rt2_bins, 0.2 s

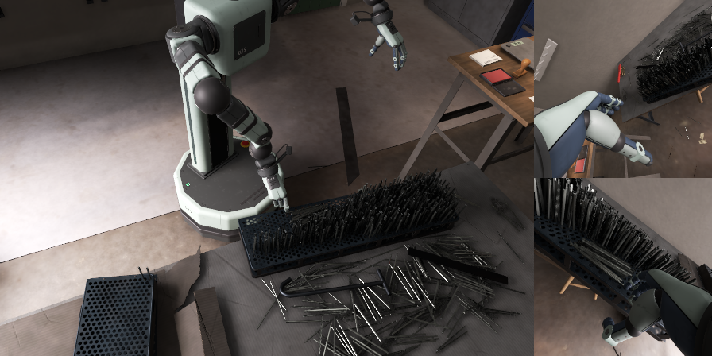R 492 -208 70, 11 24 -96, 85 -52 -4, 39, tips 13 4 97, 13 74 98, 6 37 62, -8 34 55. L 505 221 409, 0 0 -100, -100 0 0, 81, tips 13 10 103, 18 -89 104, 3 -89 105, -11 -90 102. Base. Camera 987 -880 1161, -42 49 -76, 73 68 4

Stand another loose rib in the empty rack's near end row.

0 128 123 133 131 126 126 168 128 133 126 128 122 126 128 128 128 128 128 128 128 128 128 128 128 128 0 128 128 128 128 128 128 128 128 128 128 128 128 128 128 128
